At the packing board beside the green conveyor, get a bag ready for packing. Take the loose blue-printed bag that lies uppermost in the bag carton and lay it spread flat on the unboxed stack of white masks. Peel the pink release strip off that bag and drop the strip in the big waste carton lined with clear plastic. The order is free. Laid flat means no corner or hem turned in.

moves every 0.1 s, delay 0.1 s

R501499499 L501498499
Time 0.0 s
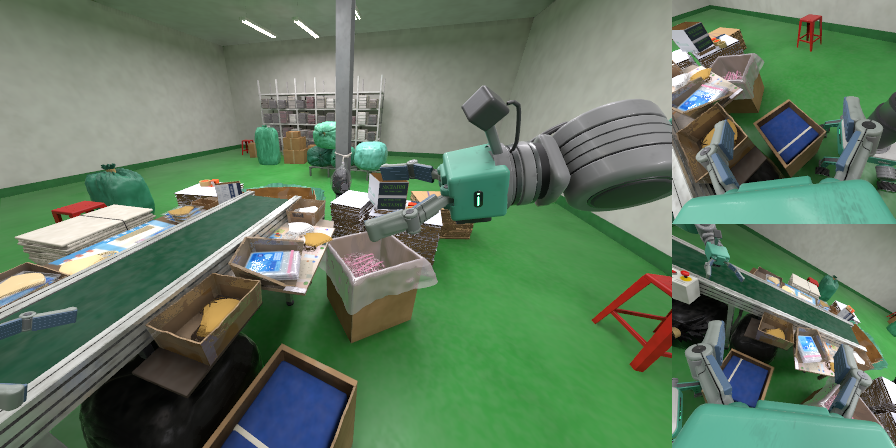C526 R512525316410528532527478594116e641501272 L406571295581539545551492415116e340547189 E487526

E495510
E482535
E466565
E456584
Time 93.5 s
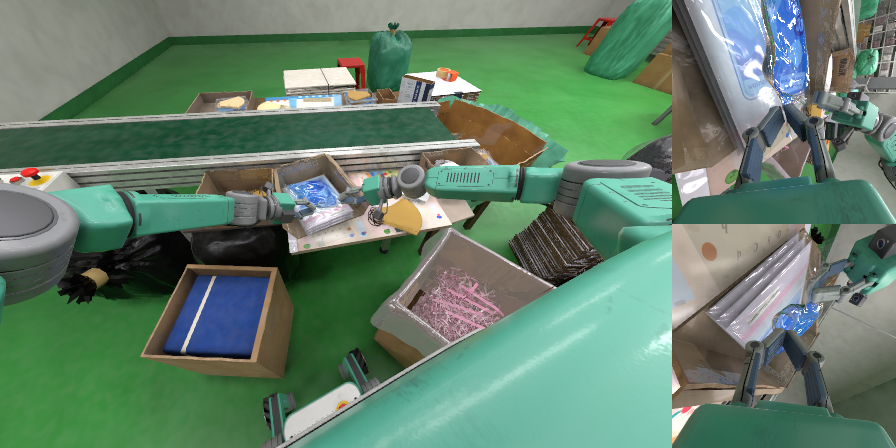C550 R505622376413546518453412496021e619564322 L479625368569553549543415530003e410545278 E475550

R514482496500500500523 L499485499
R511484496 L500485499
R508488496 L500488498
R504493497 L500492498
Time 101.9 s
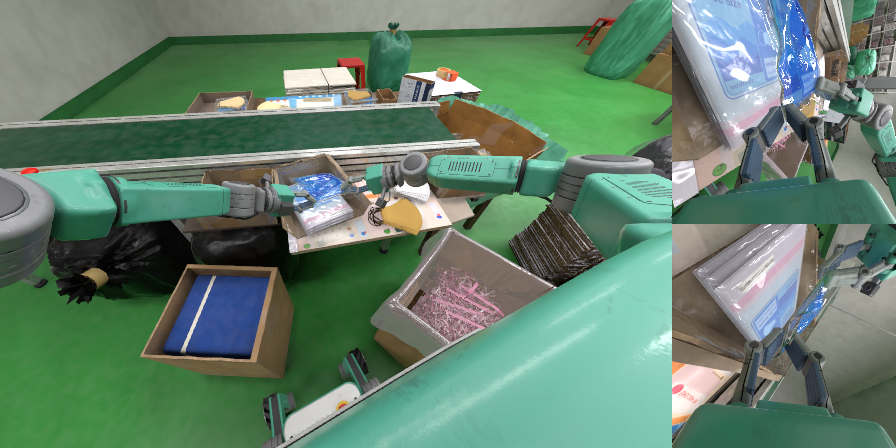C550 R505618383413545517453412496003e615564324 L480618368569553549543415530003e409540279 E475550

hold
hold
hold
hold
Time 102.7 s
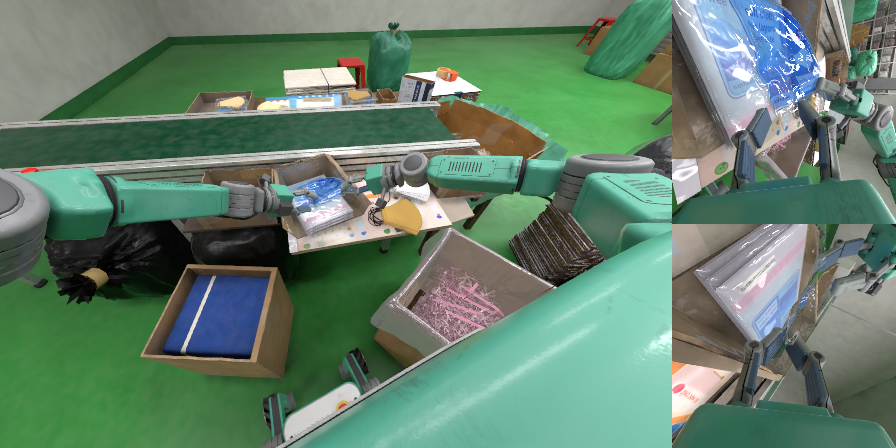C550 R506618384413546518453412496003e616564324 L479618368569553549543415531036e409540278 E475550

hold
hold
hold
R499497498
hold
hold
R500498499
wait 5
L496495496500500500503
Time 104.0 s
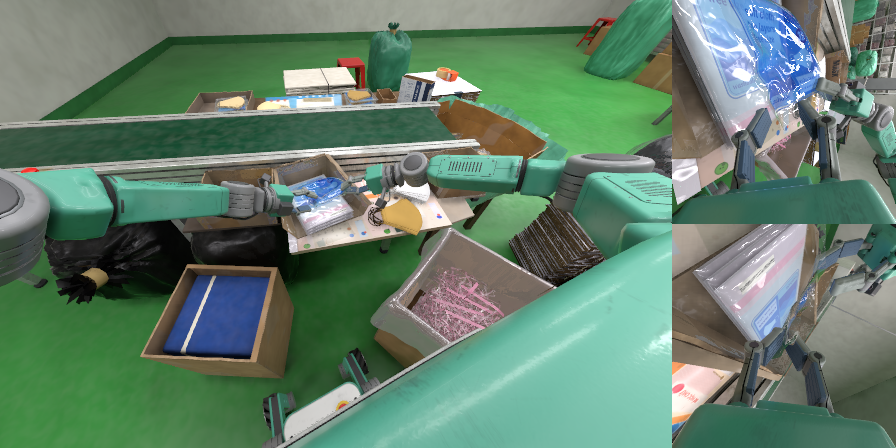C550 R506618383413546518453412496003e616564324 L479618368569553549543415531036e409540278 E475550

L493493493500500500508
L492492487501499499500
L496494481501499499512
L502498477501498498500
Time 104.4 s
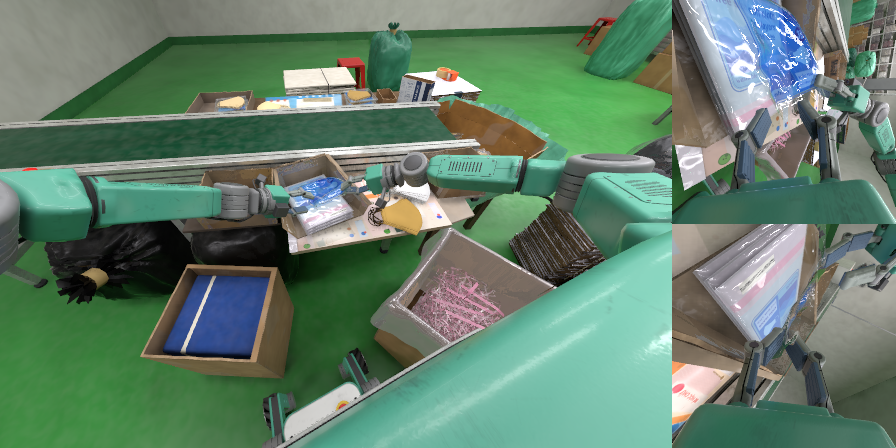C550 R506618383413546518453412496003e616564324 L477616363569552551542415531048e402539276 E475550

L509501477501498498500
L510503481501498498500
L507501487
L503500492500499499500
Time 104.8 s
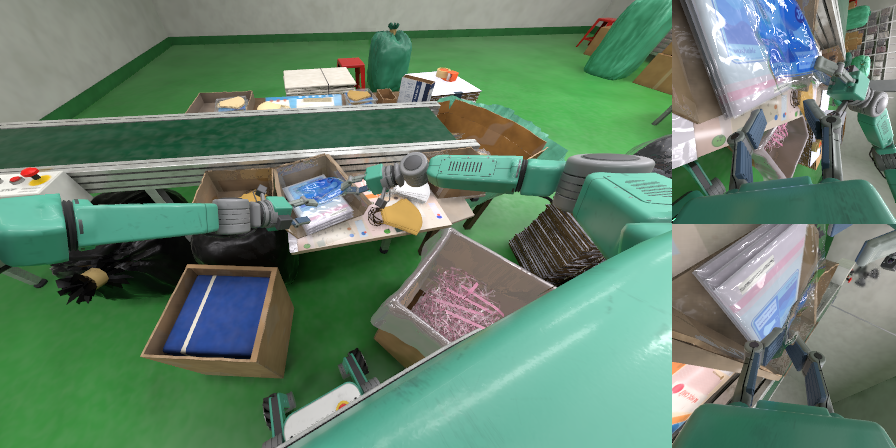C550 R506618383413546518453412496003e616564324 L480617355568550553540413531048e395545272 E475550

L501498496500499500503
L500499498500500500500
hold
hold
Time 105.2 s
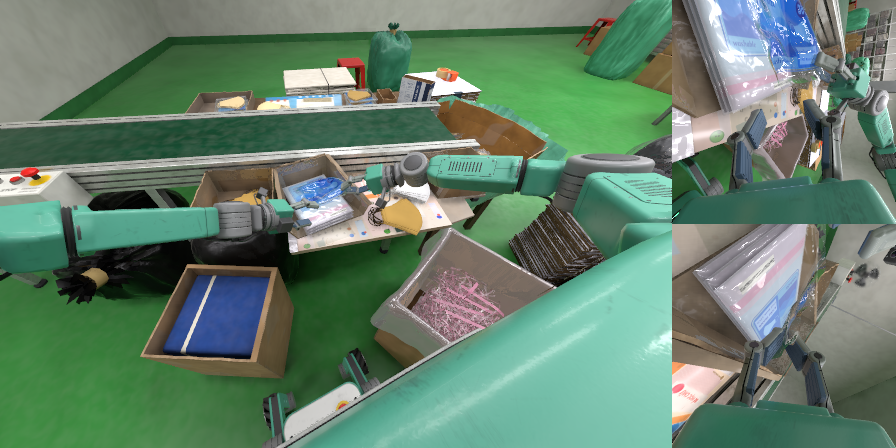C550 R506618383413546518453412496003e616564324 L480617355568550553539413531048e394546272 E475550

L500498499
hold
hold
L505500499500498500500
L511501499501495500500
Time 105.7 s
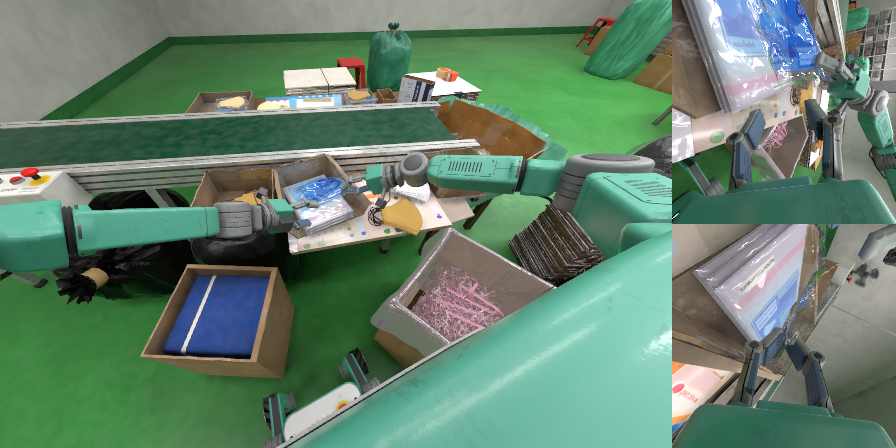C550 R506618383413546518453412496003e616564324 L481617355568550554539413531051e394547272 E475550

L517503499501491500500
L520505500500489500500
L519507503500492500500
L516507507500495500500
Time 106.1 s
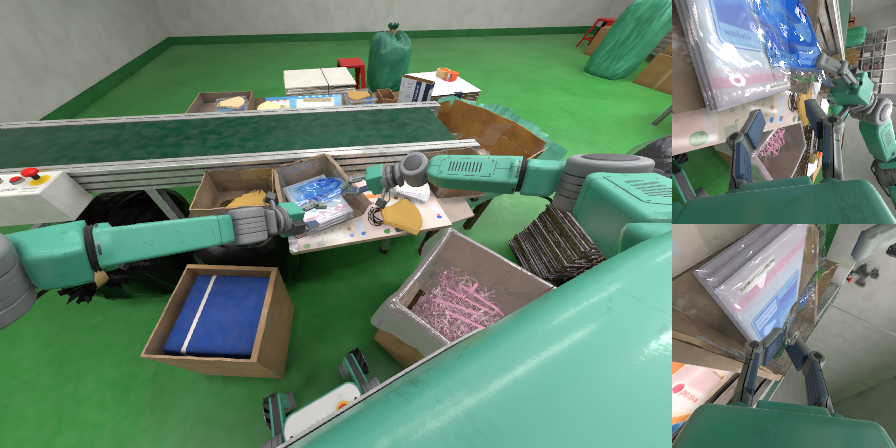C550 R506618384413546518453412496003e616564324 L488620356561550562535413536051e397560271 E475550

L511506508
L507504506
L503501503
hold
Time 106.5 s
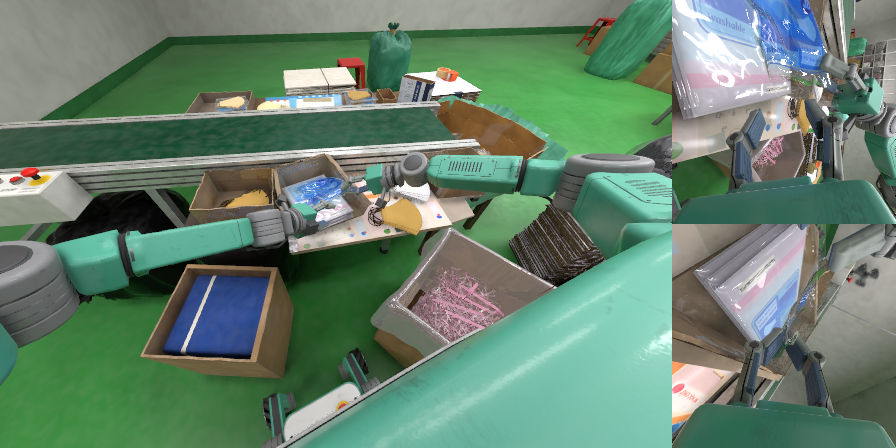C550 R506618383413546518453412496003e616564324 L493623359559550563534414537051e402563272 E475550

hold
L500499498501500500460
L500499498501500500460
L500498498500500500460
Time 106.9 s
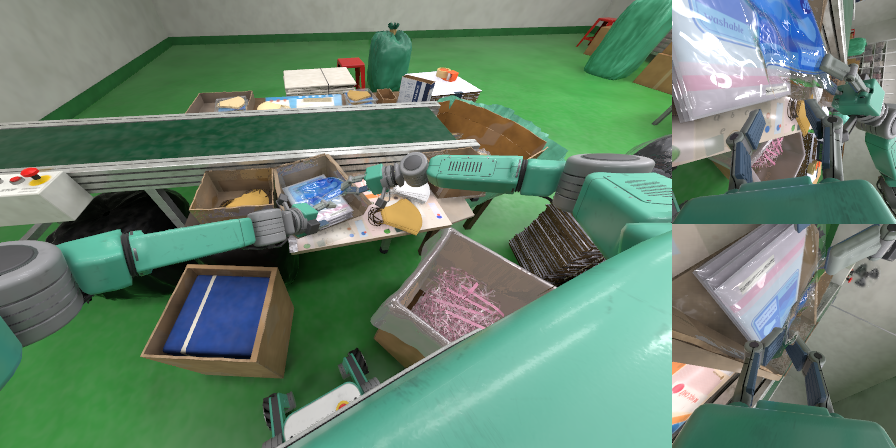C550 R506618383413546518453412496003e616564324 L493623359559550564534413536051e402564272 E475550

hold
L500498499500500500466
hold
hold
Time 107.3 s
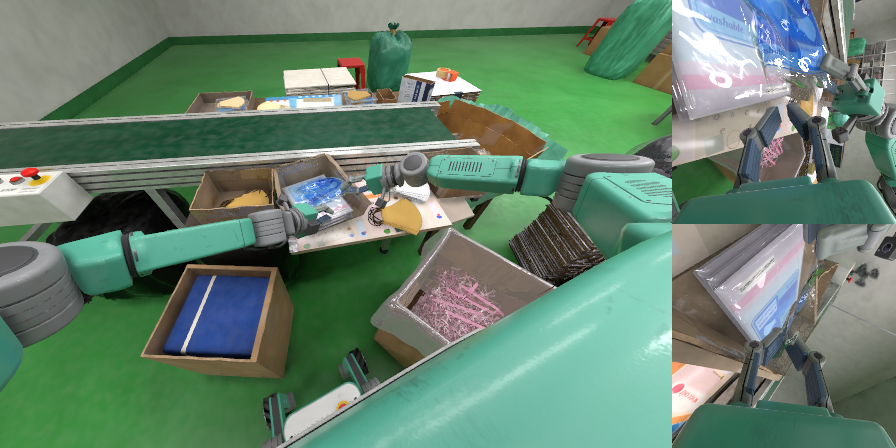C550 R506618383413546518453412496003e616564324 L493623359559550564534413537011e402563272 E475550

hold
hold
hold
hold
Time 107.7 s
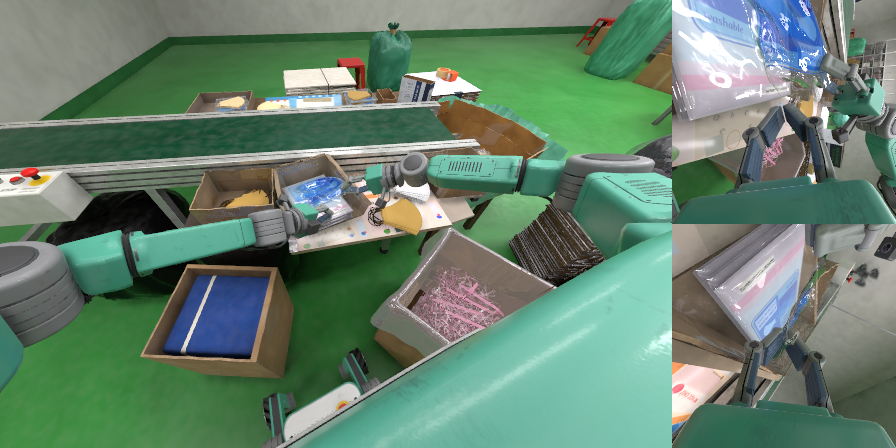C550 R506618383413546518453412496003e616564324 L493623359559550564534413537003e402563272 E475550

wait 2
L498498498
L497497496500501500500
L495497495500502499500
L494497495
L494497496501501500500
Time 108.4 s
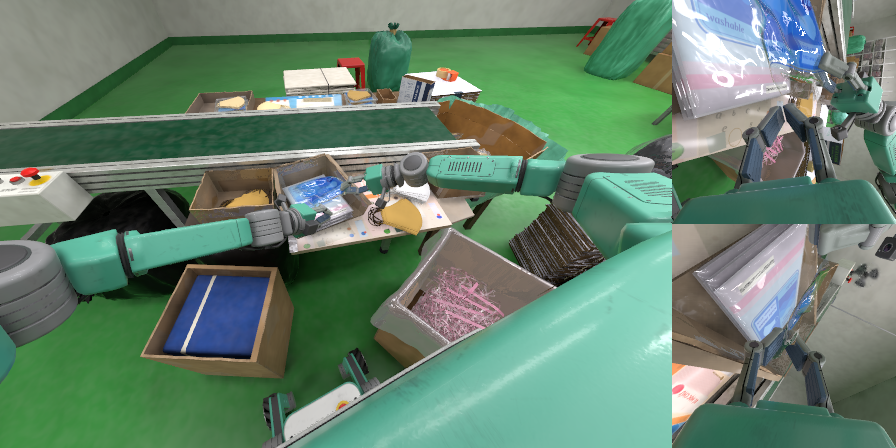C550 R505618383413546517453412496003e615564324 L491622358560549563534413536003e400562271 E475550

L494497495501502500500
L494497494500502500500
L494497494500502500500
R500498499500500500500 L500499499500500500500
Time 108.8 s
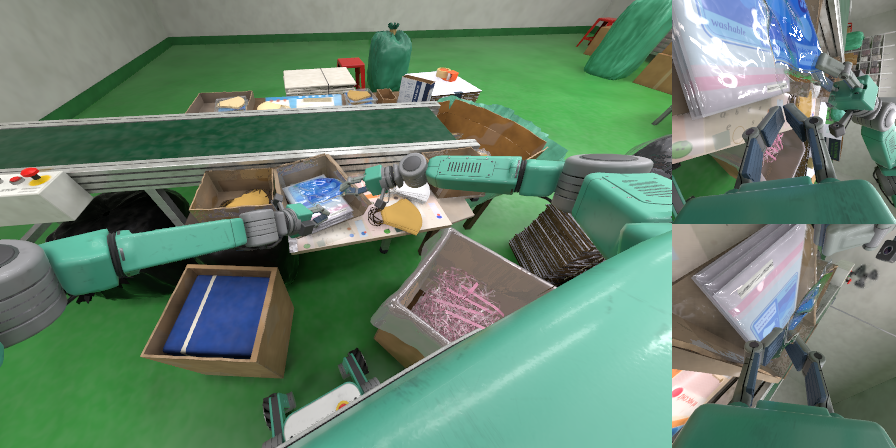C550 R505619382413546517453412496003e615564325 L490621357562548561535413534003e399561271 E475550

hold
hold
hold
hold
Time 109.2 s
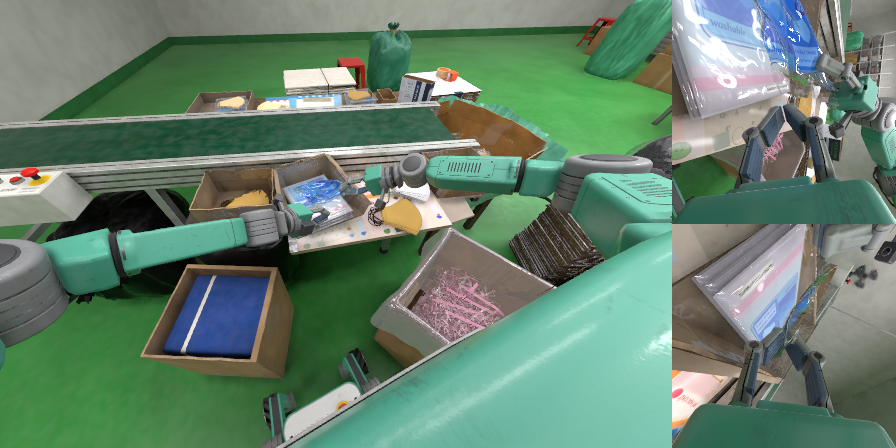C550 R505619382413546517453412496003e615564324 L490621358562549562534413534003e399561271 E475550

hold
L499499498500499501513
hold
hold
hold
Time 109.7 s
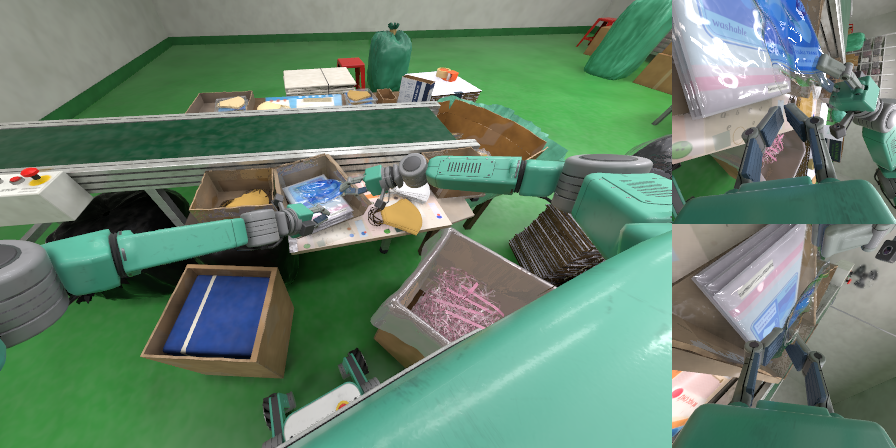C550 R505619383413546517453412496003e615564324 L490622358561549562535413535016e399561271 E475550

L500498498
L497498497
L495497496
L493497496
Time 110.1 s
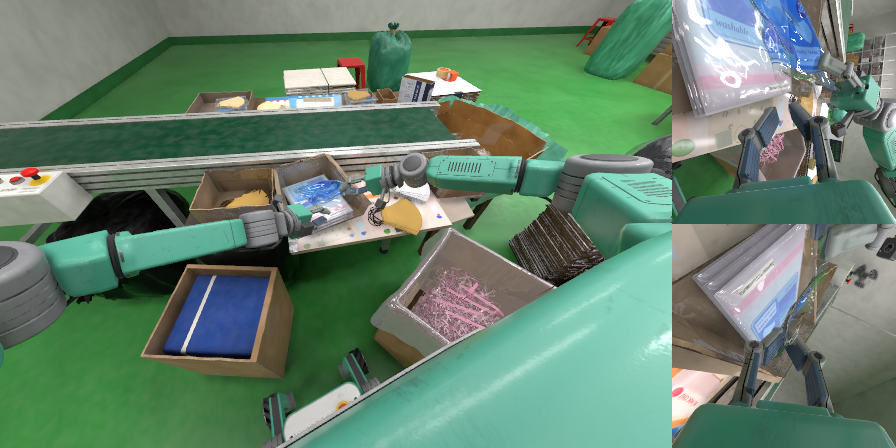C550 R505619383413546517453412496003e615564324 L489622357561549562535413535016e398561270 E475550

L494497496
L496498497
hold
hold
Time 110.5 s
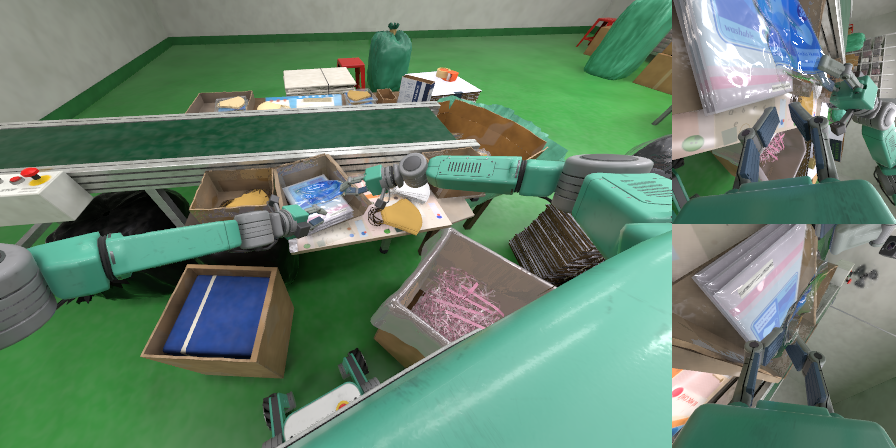C550 R505619383413546517453412496003e615564324 L487621356561549562535413535016e396561270 E475550

L500498499
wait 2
L499499496
L498499494
L498499495
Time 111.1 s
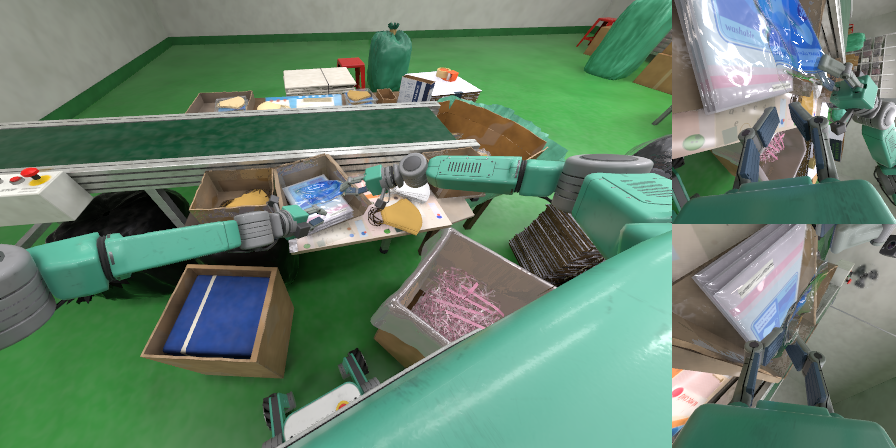C550 R505619383413546517453412496003e615564324 L487621355561549562535413535016e395562269 E475550

hold
hold
L500498498500500500484
hold
hold
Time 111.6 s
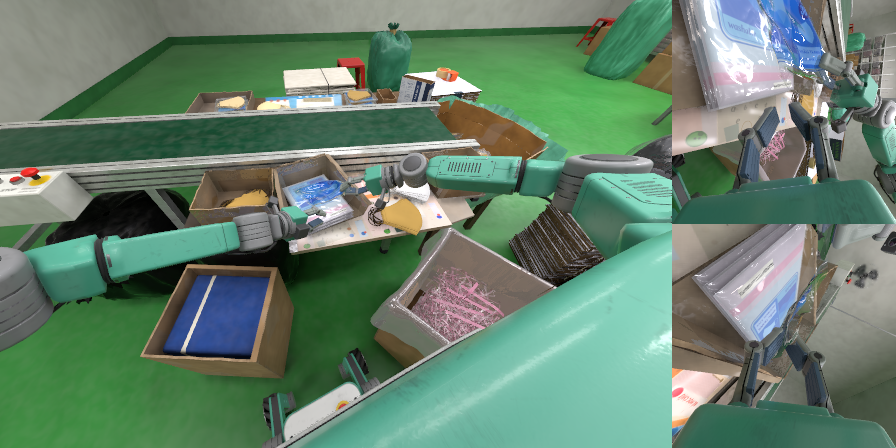C550 R505619383413546517453412496003e615564324 L487621355561549562535413535016e395562269 E475550

hold
hold
hold
hold
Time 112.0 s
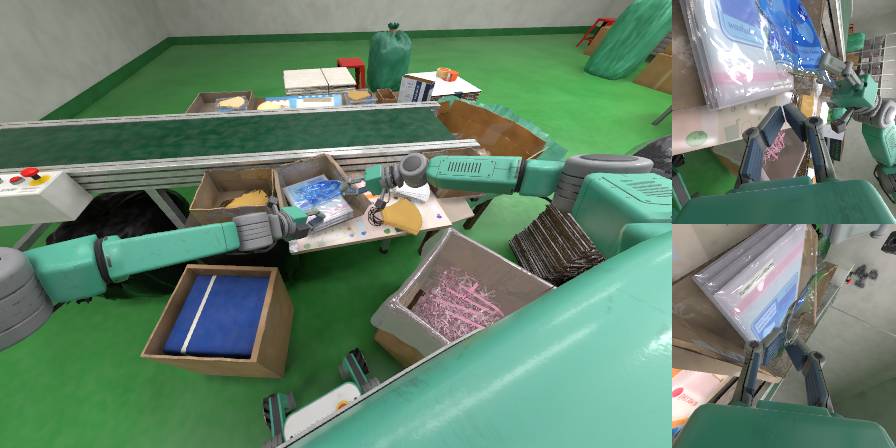C550 R505619383413546517453412496003e615564324 L487621355561549562535413535003e395562269 E475550

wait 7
L498498498500501499500
L496497497500502499500
L494497497500502500500
L494497496500502500500
L494497496500502499500
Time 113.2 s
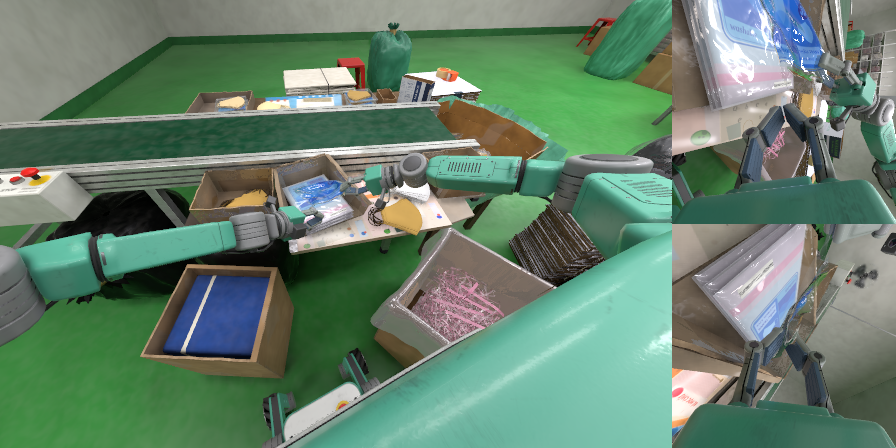C550 R505619383413546517453412496003e615564324 L485621354563549561535413534003e394559269 E475550

L494497496501503499500
L494497496
R500498499 L500499499500499500500
hold
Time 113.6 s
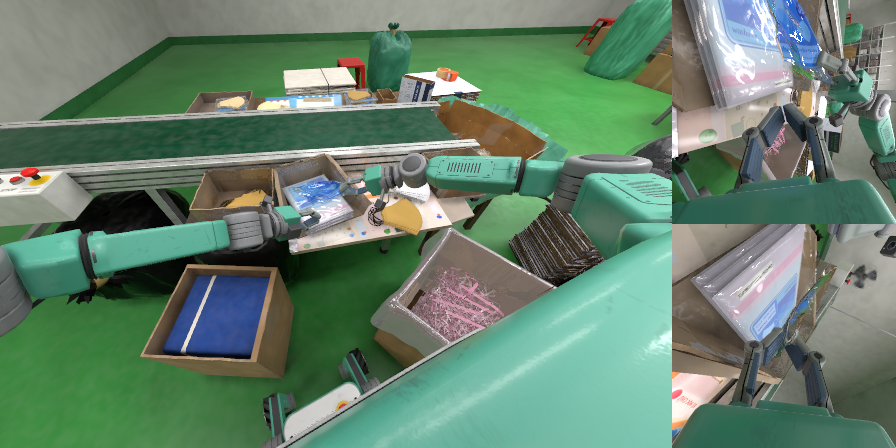C550 R505619382412545516453412496003e615564325 L484620354565548559535412532003e393558269 E475550

hold
hold
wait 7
R500498499500500500527
L499499498500500501500
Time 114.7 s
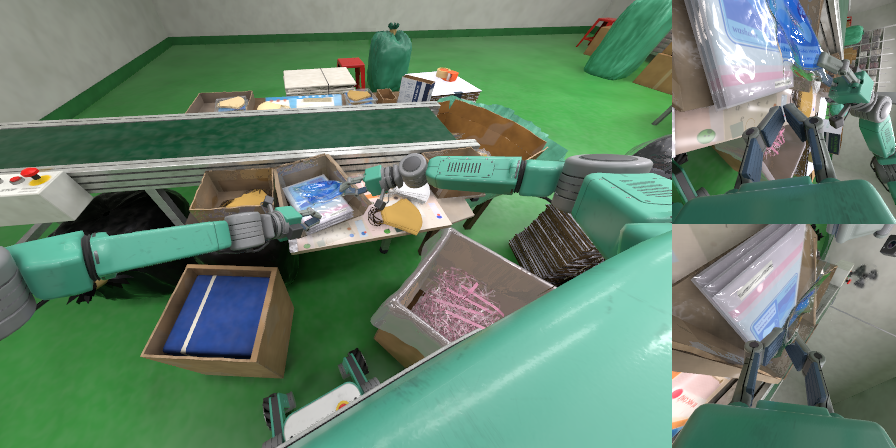C550 R505619382413546517453412496003e615564324 L485621354564548560535412533003e393559269 E475550

hold
hold
L500498499
hold
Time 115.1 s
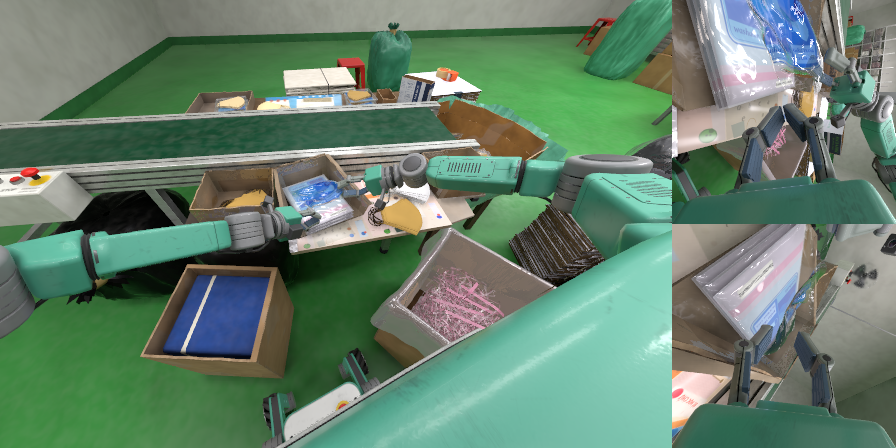C550 R505619383412545517453412496030e615564324 L484621354564549560536413533003e393558269 E475550

R501497499
R506496501
R511495503
R516494505500500500503
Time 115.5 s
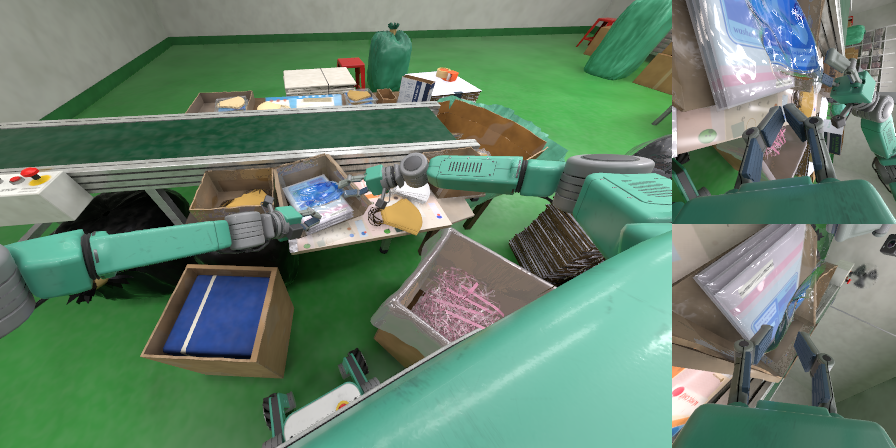C550 R507618383412545517453412496030e617564324 L484621354564549560536413533003e393558269 E475550

R520494504500500500507
R522494498
R521494489499500500513
R518495480
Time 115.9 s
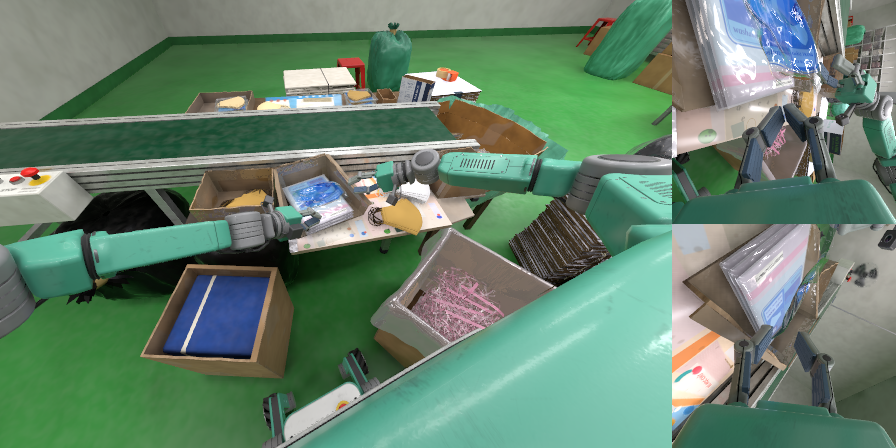C550 R516616384413546517453412496037e623561320 L484621354564549560536413533003e393558269 E475550

R515496473499500500506
R514497471498499501500
R512497473498499501503
R508497479
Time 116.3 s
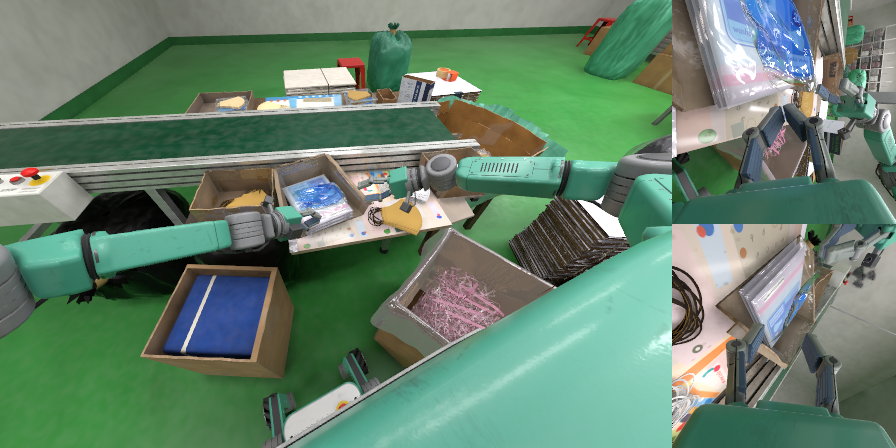C550 R522616373412545515454411498052e631557314 L484621354564549560536413533003e393558269 E475550

R505498486
R502498494500500500500
hold
hold
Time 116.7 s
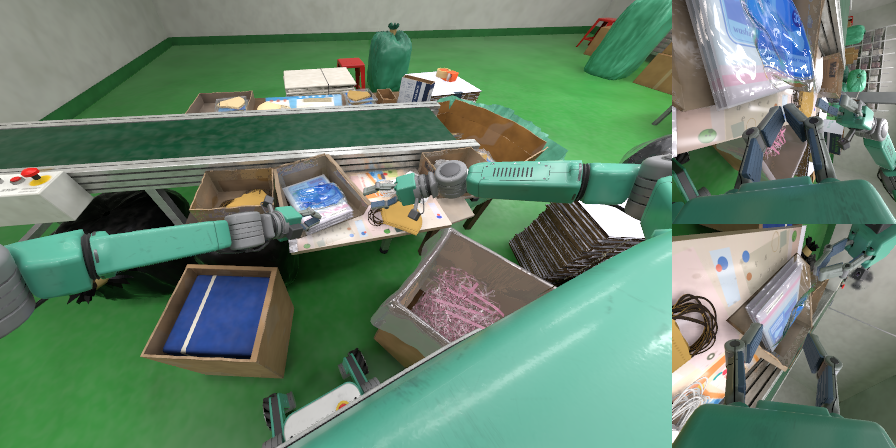C550 R524615369412545515454411499052e633556312 L484621354564549560536413533003e393558269 E475550

hold
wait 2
R496497497497498499500
R492496495494496498500e493503507
R487495493490494497500e488505511
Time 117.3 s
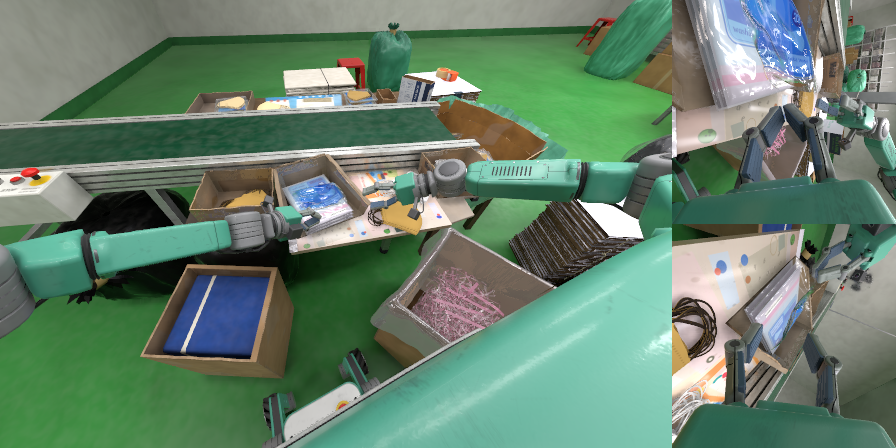C550 R523615368412547510453412501052e632556313 L484621354564549560536413533003e393558269 E475550

R484495491487492495500e483504516
R482495491487492495500e481502518
R480499491488492496500
R480502493492495498500
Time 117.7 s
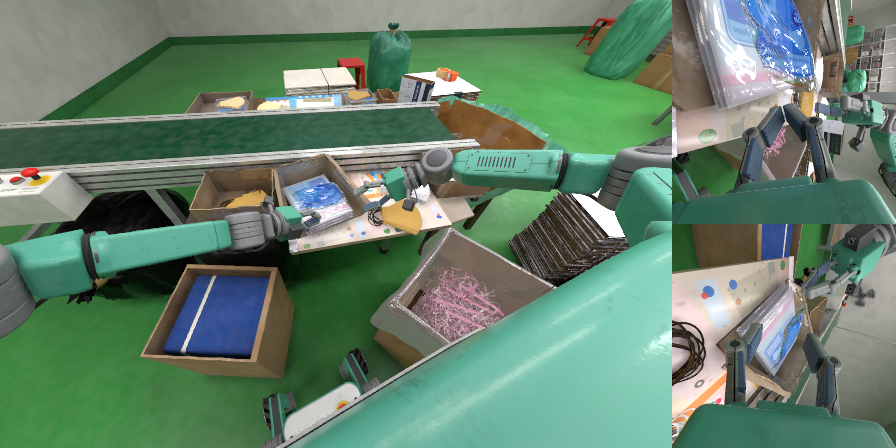C550 R516614364415552491447416512052e624557320 L484621354564549560536413533003e393558269 E475550

R482505495497498499500
R486506496
R489505497
hold
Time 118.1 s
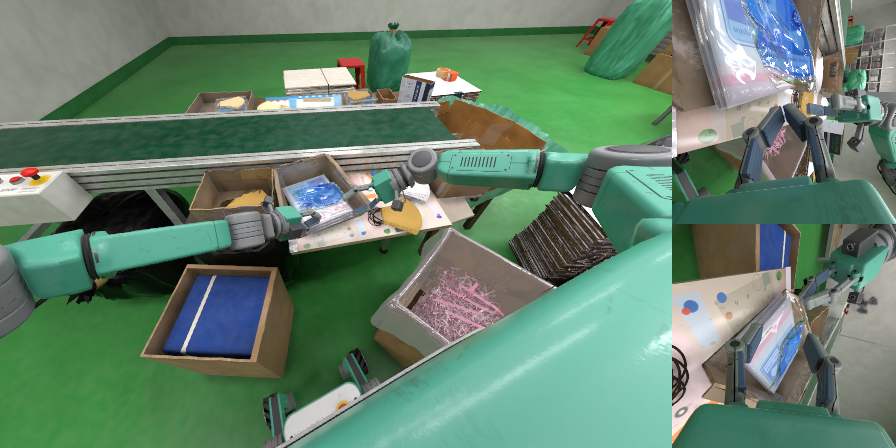C550 R509617363416553488446417513052e620559323 L484621354564549560536413533003e393558269 E475550

hold
R500498499
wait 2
R501497499
R502497499500500500460
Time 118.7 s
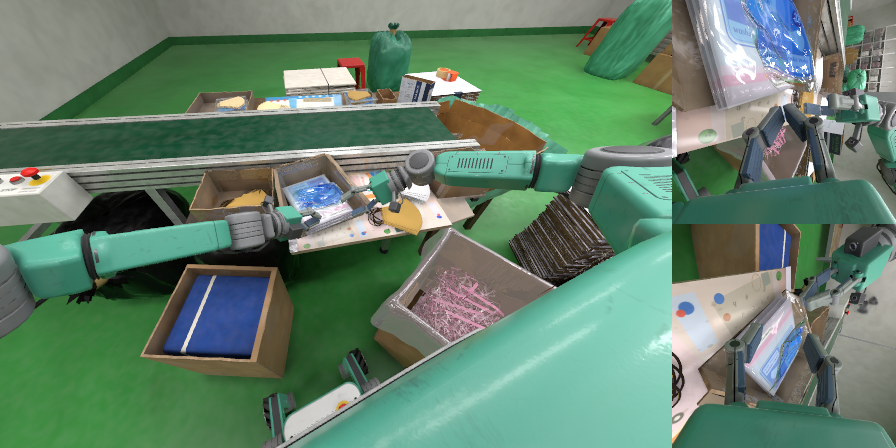C550 R509617363416553488446417513052e620560323 L484621354564549560536413533003e393558269 E475550

R501497499500500500460
R500498499500500500460
hold
hold
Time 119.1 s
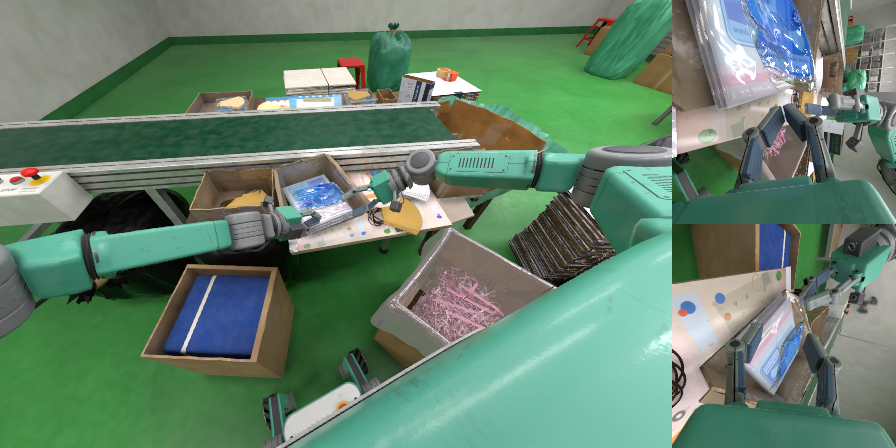C550 R509617363416553488446417513046e620559323 L484621354564549560536413533003e393558269 E475550

R500498498500500499463
hold
hold
hold
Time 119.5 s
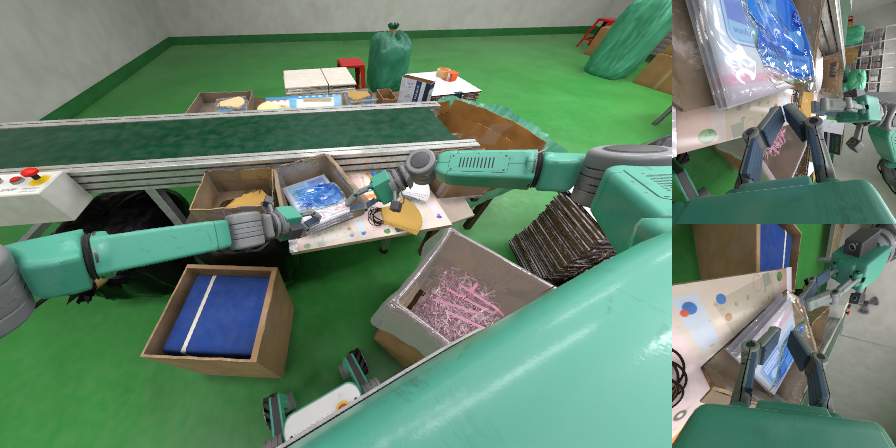C550 R510617363416553488445417514005e620559323 L484621354564549560536413533003e393558269 E475550

hold
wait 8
R500498500
R501498500501499501500 L499498498
R502499501501498501500 L499498498500501499500
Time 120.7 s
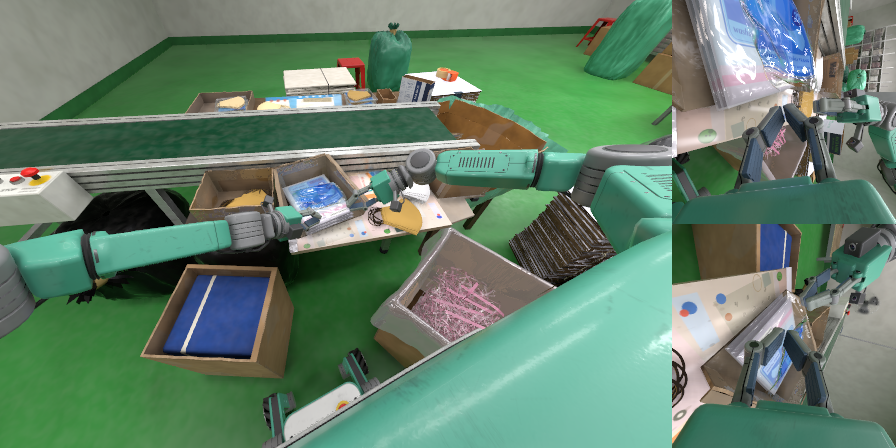C550 R510617363416553488445417513003e620559323 L484621354564549560536413533003e393558269 E475550

R503500501501497501500 L498498498
R503499502502497502500 L498498497501502500500
R504499502502497502500 L498499497501502500500
R504499502502497501500 L498498497500502499500
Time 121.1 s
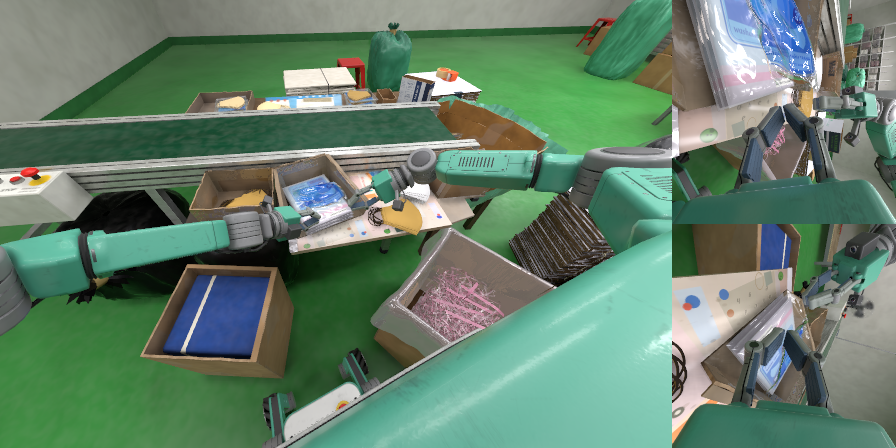C550 R511617364415551485447416509003e620561323 L484620353565548558536412532003e392557269 E475550

R504499502502497501500 L497498497500502499500
R504499502502497502500 L496498497501502499500
R504500502502497502500 L496498497501503500500
R504500502502497502500 L497498496501503500500
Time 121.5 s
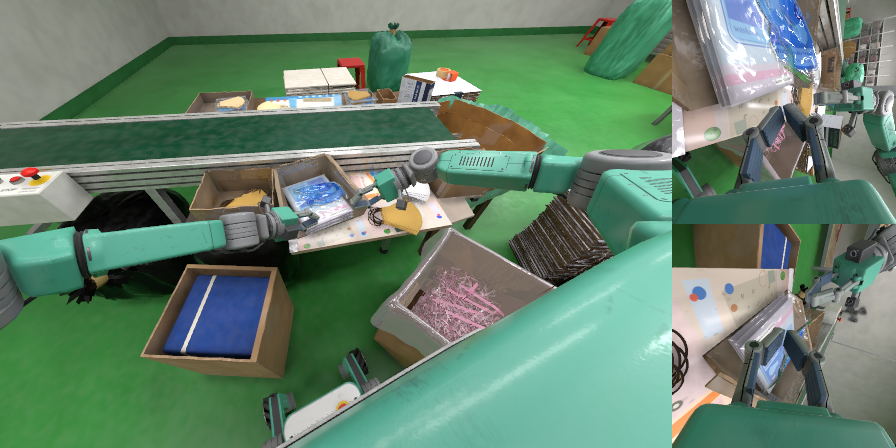C550 R513618366415550483449414505003e619562323 L482620353568547557536412531003e391556269 E475550

R504499502502497501500 L498498496500502499500
R505499503502497501500 L497499496500502499500
R505499503502497502500 L495498497501502500500
R506500504502498501500 L495498496501502500500
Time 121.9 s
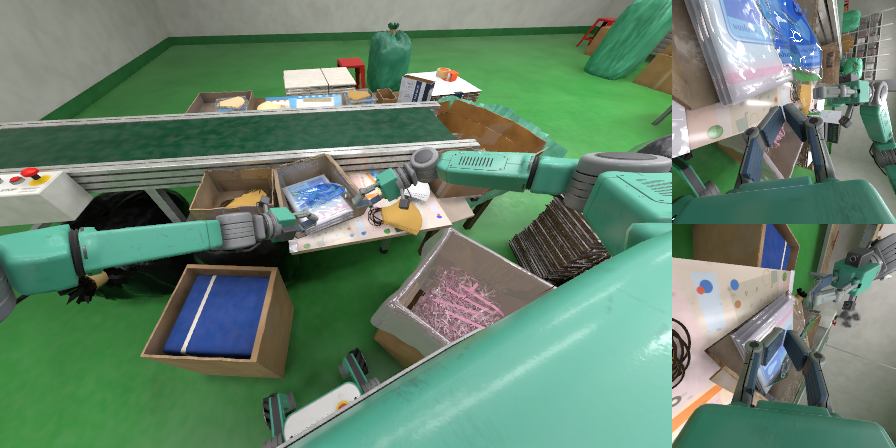C550 R514618367415548479451413500003e618563323 L482620352570546554536411528003e391554269 E475550

R507499504502498501500 L494499496500502500500
R508499505503498501500 L493499496500502500500
R500498499500500500500 L500498499500500500500
L499500500500500500500
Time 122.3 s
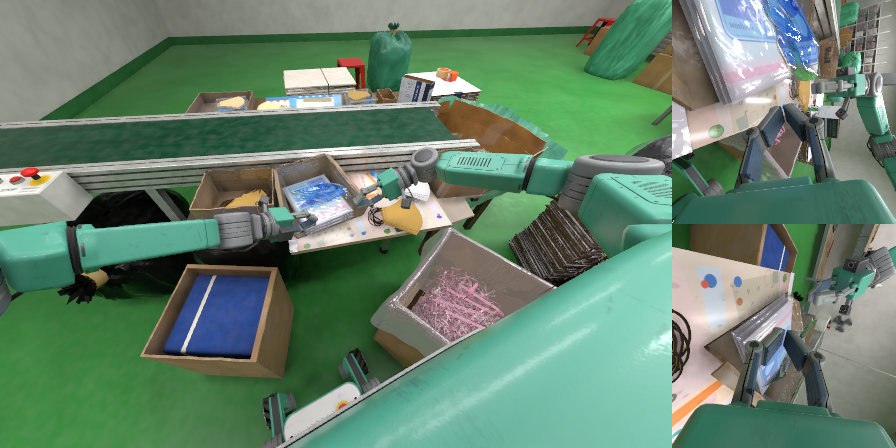C550 R515619367414546477454411496003e617564323 L482620351573545552536411526003e392553269 E475550

hold
hold
hold
hold
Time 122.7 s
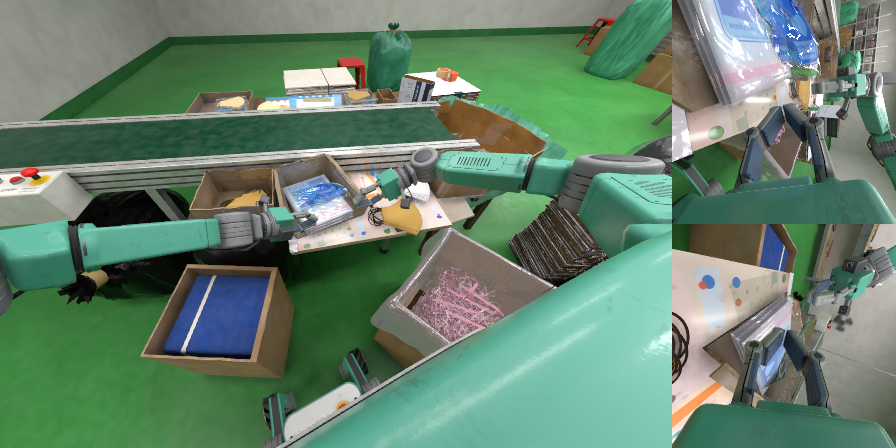C550 R515619367414546477453412498003e618564323 L482620352573545552536411526003e392553270 E475550

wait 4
L497499499500501500500
hold
R502498500 L497499498
R503498500 L497499497
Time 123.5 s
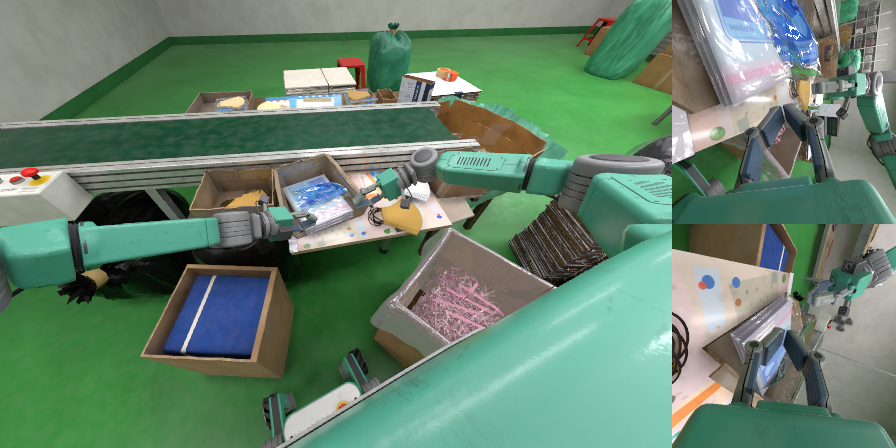C550 R515619367414546477453412498003e618564323 L482620352573545551536411526003e392552270 E475550

R503498501
R504498501 L496499497
R504498501 L495499497
R504498501
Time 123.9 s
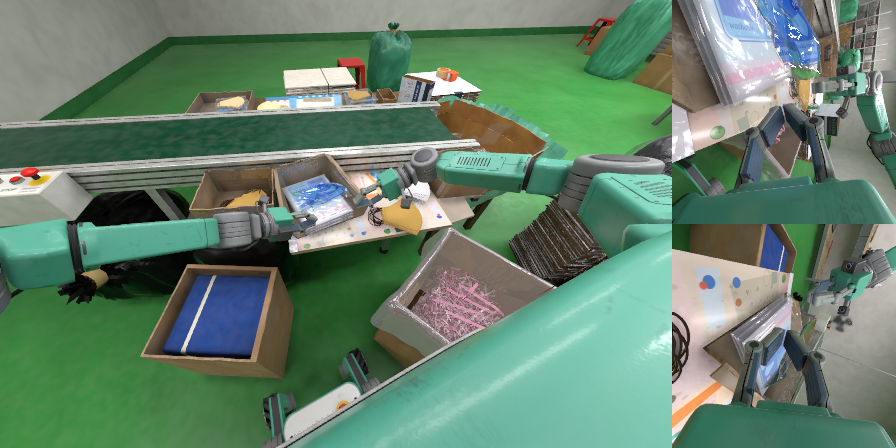C550 R515618367414546477453412497003e618564323 L482620351573545551536410526003e392552270 E475550

R505498502 L494499497
hold
R506498503 L494500497
L493500497
R507498503 L492500497
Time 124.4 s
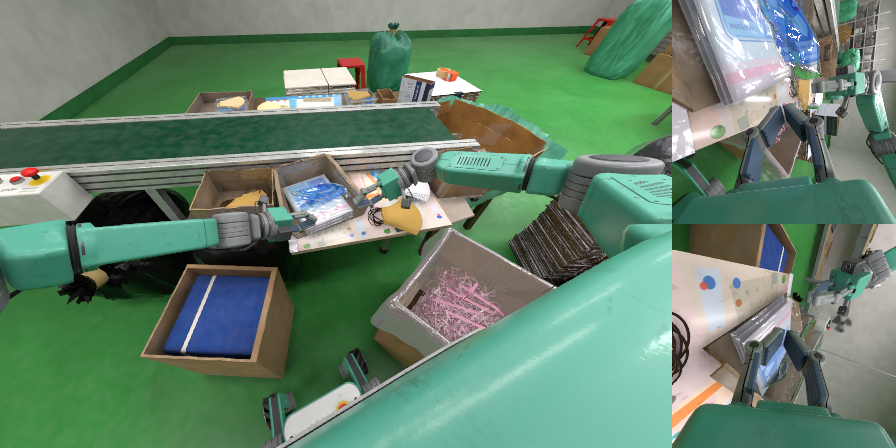C550 R515619367414546476454411497003e618564323 L482620351574544551536410526003e391553269 E475550

hold
R508498504 L492500496
L491500496
R508498504
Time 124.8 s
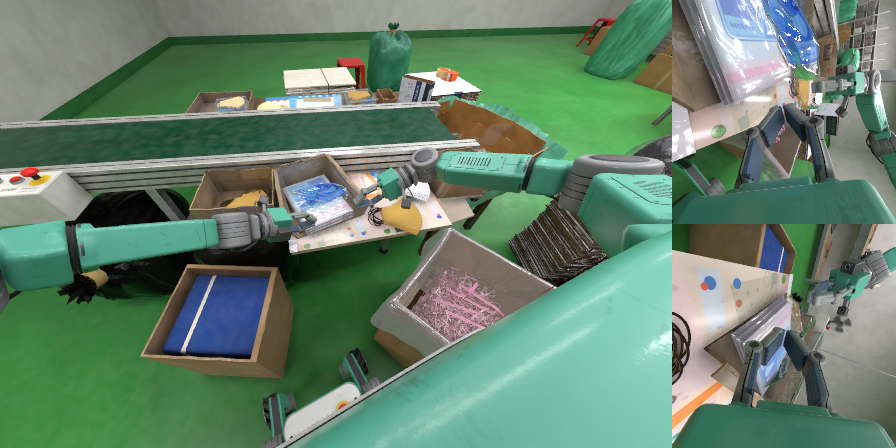C550 R515619367414545476454411497003e618564323 L481620351574544551536410526003e391553269 E475550

R509497505 L490500497
R510497505 L490500496
L490500496
R499498499500500500500 L500499499500500500500
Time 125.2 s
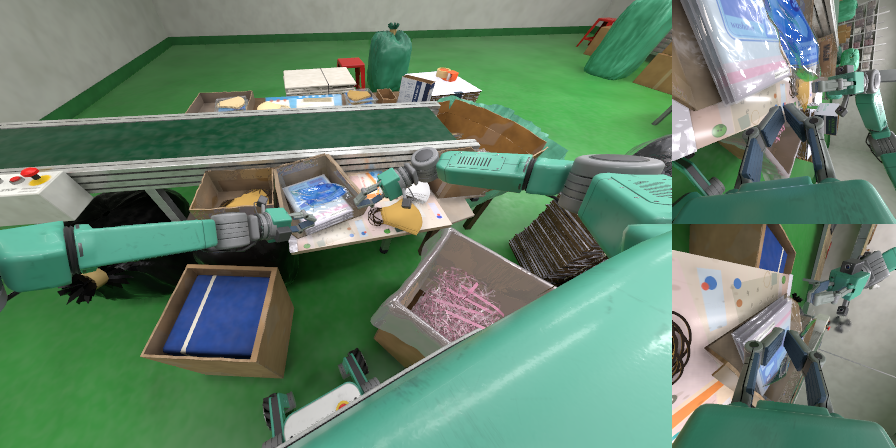C550 R515618367414545476454411497003e618564323 L481620351574544551536410525003e391553269 E475550

R499498500501501499500 L499499500
R502498501 L497498498500500501500
L498498498
hold
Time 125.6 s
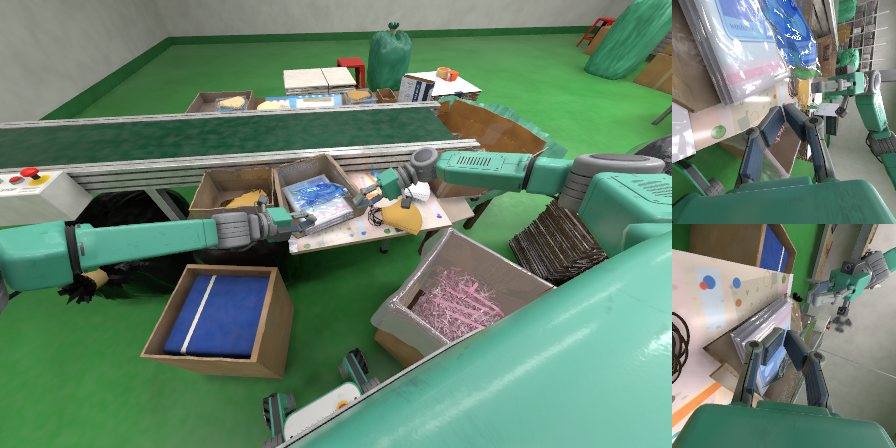C550 R515619367414546476453412497003e618563323 L481620351574544551536410525003e391552269 E475550

hold
hold
R502500500500501499500 L498501498
R502503499 L499503497499499501500
R503507497 L501506495
